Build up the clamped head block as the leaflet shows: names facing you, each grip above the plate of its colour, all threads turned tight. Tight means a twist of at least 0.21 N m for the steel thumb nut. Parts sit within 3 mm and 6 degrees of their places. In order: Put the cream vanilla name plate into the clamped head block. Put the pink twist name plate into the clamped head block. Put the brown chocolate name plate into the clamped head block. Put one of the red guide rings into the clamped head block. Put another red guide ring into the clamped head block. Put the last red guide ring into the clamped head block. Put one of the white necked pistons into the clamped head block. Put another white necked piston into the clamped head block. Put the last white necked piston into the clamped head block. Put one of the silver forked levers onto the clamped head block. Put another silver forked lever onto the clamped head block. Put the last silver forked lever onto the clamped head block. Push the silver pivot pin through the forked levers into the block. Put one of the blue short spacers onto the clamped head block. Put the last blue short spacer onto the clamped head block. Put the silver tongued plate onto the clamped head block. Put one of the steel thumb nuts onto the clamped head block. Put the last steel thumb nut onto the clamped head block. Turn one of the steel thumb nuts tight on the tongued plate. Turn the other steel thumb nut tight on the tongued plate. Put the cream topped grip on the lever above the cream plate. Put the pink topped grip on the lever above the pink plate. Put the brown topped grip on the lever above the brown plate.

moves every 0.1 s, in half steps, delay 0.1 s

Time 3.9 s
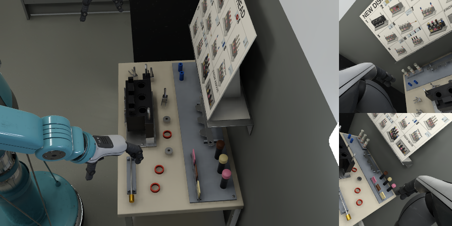C550 R468689367500600500589500546096t515488623i521606624m504606625e395595336 L451664485500600500411500454096t515512623i521394624m504394625e388629533

hold
B502501495
B509502483
B517504467
B524506452
B530507441
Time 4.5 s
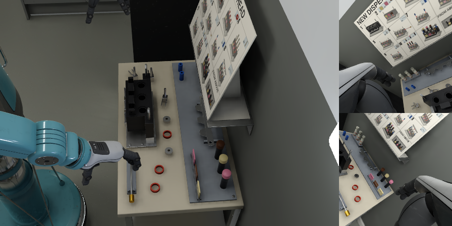C550 R466689362500600500592500539096t515488623i521606624m504606625e393595336 L458664480500600500408500460096t515512623i521394624m504394625e396629533

B533508435
B533508434
B531507438
B528506445
B522505457
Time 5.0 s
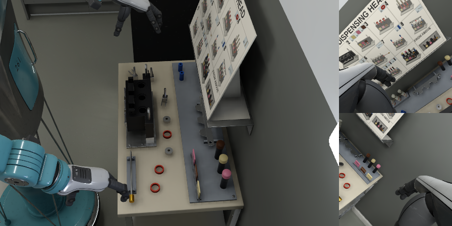C550 R460689345500600500599500516096t515488623i521606624m504606625e382595338 L480665462500600500401500484096t515512623i521394624m504394625e433629529

B514504472
B505502488
hold
hold
hold
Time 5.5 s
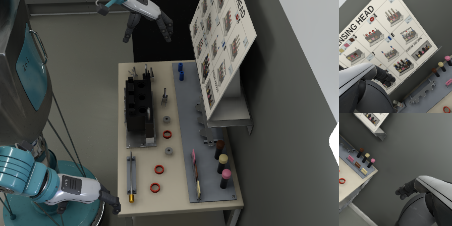C550 R457689340500600500600500509096t515488623i521606624m504606625e378595340 L486664456500600500400500491096t515512623i521394624m504394625e446629524

hold
hold
hold
hold
R500508500e513496510 L500508500e513548492
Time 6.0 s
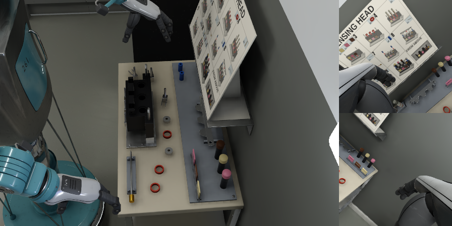C550 R456689340500600500600500509096t515488623i521606624m504606625e378595340 L485664456500600500400500491096t515512623i521394624m504394625e446629525

R502520500e523500520 L502520500e523600481
R502526500e523506522 L502528500e523620471
R502518500e517502521 L500518500e516606464
R498504500e512496514 Le507566471
Re505496505 L498500500
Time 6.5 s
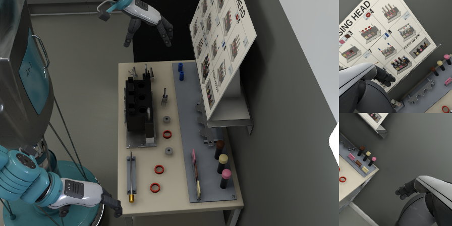C550 R457693340500600500600500509096t515488623i521606624m504606625e383595344 L486669456500600500400500491096t515512623i521394624m504394625e450651519

hold
hold
hold
Rm500499500
Ri498500500m500485500
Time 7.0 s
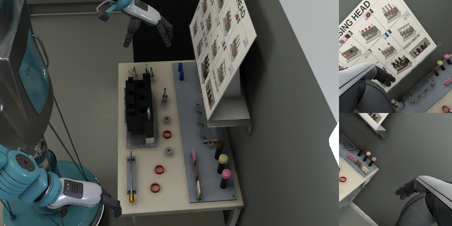C550 R457693340500600500600500509096t515488623i521606624m504606625e383594345 L486669456500600500400500491096t515512623i521394624m504394625e450654518

Ri496500500m500453485
Ri495500500m501444465
Rm502456453
Ri498500500m502481463
hold
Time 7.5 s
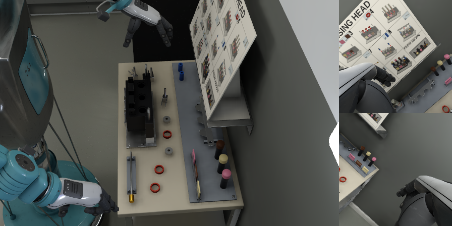C550 R457693340500600500600500509074t515488623i517605624m505549594e383594345 L486669456500600500400500491096t515512623i521394624m504394625e450654518

hold
Rm500499498
Rt500505501i499494501 L500508510500508500500
Rt500511501i499489501 L502520529500520500500e494508552
Rt500512501i500489501 L504534551500534500500e483506595
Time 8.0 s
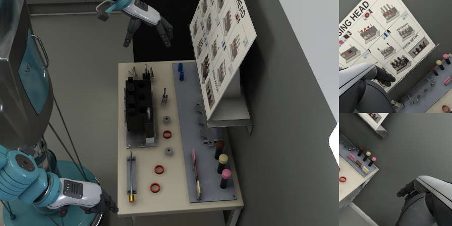C550 R456693340500600500600500509067t515490624i515602625m506543575e383594345 L486670457500600500400500495096t515512623i521394624m504394625e450654519

Rt500513500i500488500 L505548570500550500500e471518619
Rt500512500i500487500 L503558582500558500500e456538627
Rt500513500i500487500 L503560583500560502500e448558611
Rt500503500i500498500 L505558582498560502500e441558594
Rt500507500i500495500m500500499 L505560582500560502500
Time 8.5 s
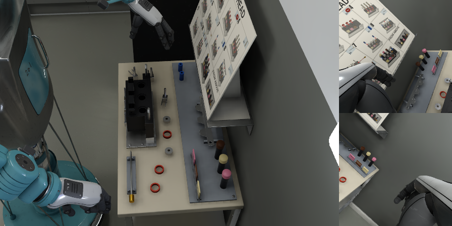C550 R457693341500600500600500509038t515510624i515582625m506543574e383594345 L487684477500600500409500542096t515512623i521394624m504394625e441662547

Rt500501500i500498500m500501500 L505558584500558500500
R500502500t500504500i500495500 L505560584500560500500
Rt500503500i500497500 L507560584500560500500
Rt500499500i500499500 L507558582500560500500
Rt500504500i500496500m500499499 L505558582500560500500
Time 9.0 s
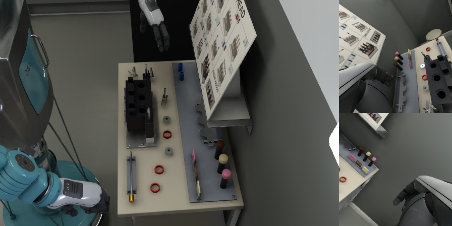C550 R457693340500600500600500509032t515514624i515578625m506544574e383594344 L488699499500600500445500583096t515512623i521394624m504394625e426672564

Rt500501500i500499500m500499500 L505560584502560498500
Rt500503500i500497500 L505554574500554498500
Ri500501500 L505542559500544500500
L504526537502530500500
L501512516
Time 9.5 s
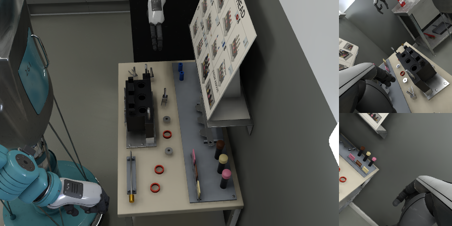C550 R457693340500600500600500509029t515516624i515576625m506543574e383594344 L489713518500600499489501599096t515512623i521394624m504394625e424676565

hold
hold
hold
hold
R502500498500500498500
R507502495499498496500
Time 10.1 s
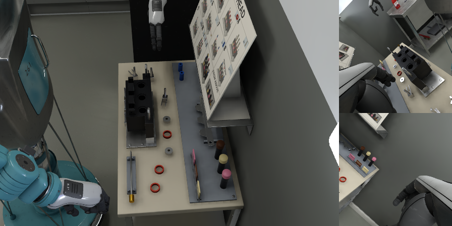C550 R457693340500600500600500509029t515516624i515577625m506543574e383594344 L489714519500600500492500600096t515512623i521394624m504394625e424676564

R512502490497496495500
R514504486495496493500
R519506485495494491500
R523508481494494489500
R526510478492494487500
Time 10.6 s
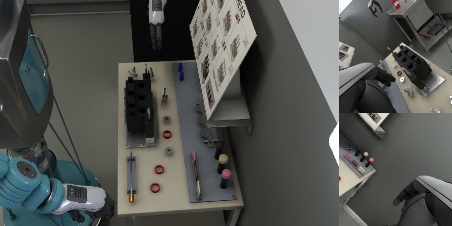C550 R461694337507600497599494513029t515516624i515577625m506543574e382598340 L489713519500600500491500600096t515512623i521394624m504394625e424676564

R528514474488492486500
R529518470488492488500
R529524470485492490500
R531528470485492490500e504552464
R531534470483492491500e502562460
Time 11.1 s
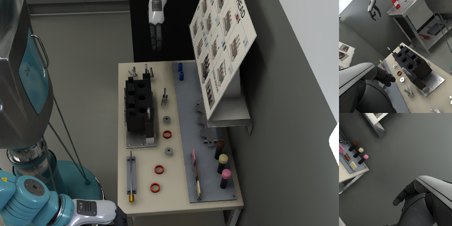C550 R469699329518597487597485521029t515516624i515577625m506543574e383608331 L489713519500600500491500600096t515512623i521394624m504394625e424676564

R531542470481490495500e505570458
R530550476480488497500e510572463
R529554482482488499500e513574468
R530556491481486503500e517578470
R533558499481482505500e522582473
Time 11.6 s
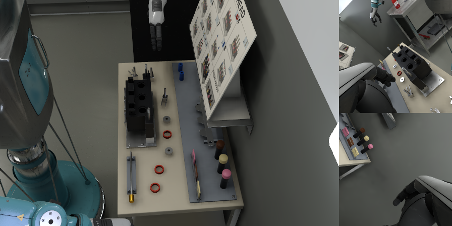C550 R477711323523594474594486532029t515516624i515577625m506543574e385625322 L489714519500600500491500600096t515512623i521394624m504394625e424676565

R535560508483478507500e529580480
R540560516485474508500e532580487
R542558529485470506500e534584491
R546552540485466506500
R547548550487464506500
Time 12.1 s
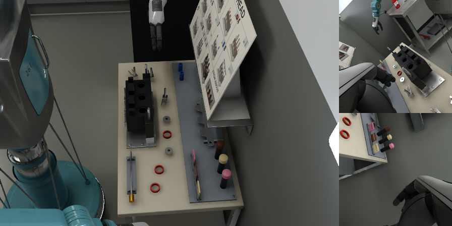C550 R487727327524591466584498554029t515516624i515577625m506543574e393647317 L489713519500600500491500600096t515512623i521394624m504394625e424676565

R545550562491460505500
R548542570493458503500
R546534578494456501500
R542528583494454499500e553552525
R541520587496454497500e551540526
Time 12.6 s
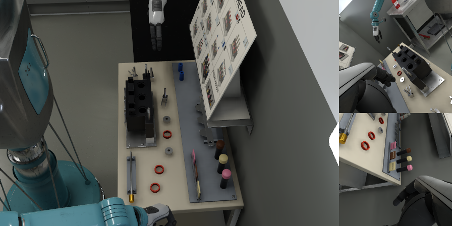C550 R499738343532590470561505579029t515516624i515577625m506543574e406667321 L489714519500600500491500600096t515512623i521394624m504394625e424676564

R538512591499454494500
R534508590501456492500
R531504586501458492500
R528500581502462490500e542526531
R524496577502466490500e536518528
